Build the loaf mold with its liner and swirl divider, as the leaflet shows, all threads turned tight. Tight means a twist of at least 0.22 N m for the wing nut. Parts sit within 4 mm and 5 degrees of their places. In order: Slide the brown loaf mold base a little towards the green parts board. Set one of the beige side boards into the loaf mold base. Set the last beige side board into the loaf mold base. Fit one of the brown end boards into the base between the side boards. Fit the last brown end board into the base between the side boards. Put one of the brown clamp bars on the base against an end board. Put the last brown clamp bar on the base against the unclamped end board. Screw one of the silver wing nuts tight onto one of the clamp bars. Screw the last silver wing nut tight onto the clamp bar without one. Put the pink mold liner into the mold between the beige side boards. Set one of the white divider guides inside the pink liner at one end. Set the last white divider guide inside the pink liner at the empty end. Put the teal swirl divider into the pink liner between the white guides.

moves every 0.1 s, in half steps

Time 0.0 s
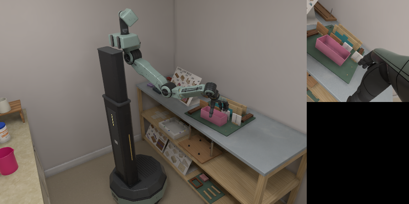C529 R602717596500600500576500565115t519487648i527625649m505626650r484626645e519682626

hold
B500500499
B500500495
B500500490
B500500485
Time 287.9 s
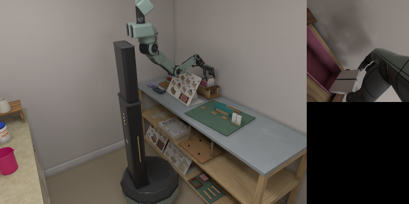C529 R633727779523587457589499545049t520510649i519602650m508554576r486551568e536681724

hold
hold
hold
hold
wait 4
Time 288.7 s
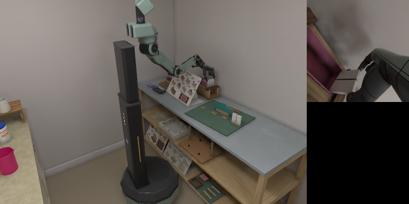C529 R633728779523587457589499545049t519510649i519602650m508554576r486551568e536681724

R500512500498500500500
R500526500494500498500
R500534500494500498500
R500536500496500498500
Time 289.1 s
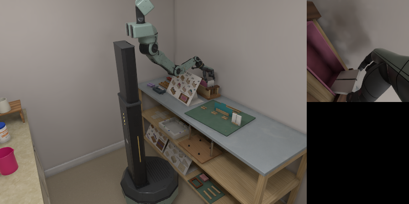C529 R633733779523586454589500545049t519510649i519602650m508554576r486551568e536680725

R500536498
R500534498
R500534498
R500532500
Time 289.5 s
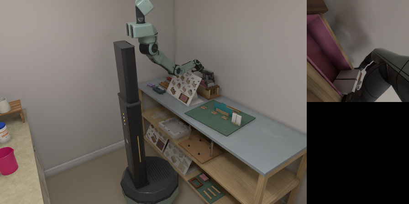C529 R633741779524585453589500545049t519510649i519602650m508554576r486551568e537679725

R500524500502500500500
R500514500
R500510498
R500506498502498500500
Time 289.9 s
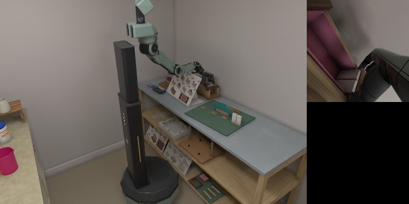C529 R633745779524585454589500545049t519510649i519602650m508554576r486551568e537679725

R500504498
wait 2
Rt500508500i501492500
Rt501500500i500499500
Rt500499500i500501500
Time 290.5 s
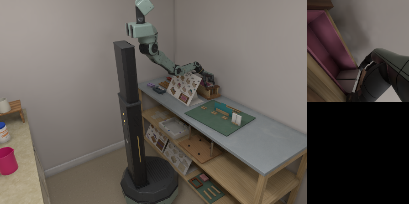C529 R633745778524586455589499546051t519509649i519604650m508554576r486551568e537679725

hold
Rt500499500i500501500
hold
Rt500495500i500504500m500500501r500500501
Ri500504500m500499506r500498505
Rm500498509r500499506
Rm500498509r500499507
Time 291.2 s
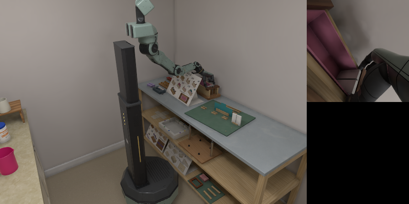C529 R633745778524586455589499546058t519504649i519608650m508553582r486550572e537680725

Rm500500507r500499506
Rr500499505
Rt500501500r500499503
Rm500500501
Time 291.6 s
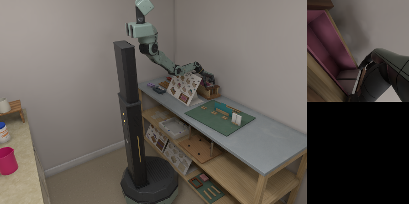C529 R633745778524586455589499546058t519504649i519608650m508553589r486549579e537680725

Rm500500501
R500486500t500498500i500502500
R500462500
R504448480502506502500
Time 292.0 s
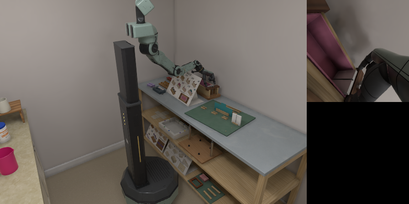C529 R633740778524586455589499545060t519503649i519610650m508553589r486548579e536680724

R512448449506516502500
R521460419510524505500
R524474400512528505500
R525484388514532505500
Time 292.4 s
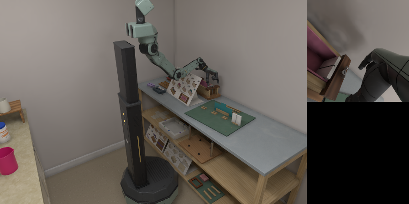C529 R637732760513590459596499528060t519502649i519610650m508553589r486548579e537686716

R526488382514534505500
R526490378514536503500
R524492374514536501500
R525494372514536501500
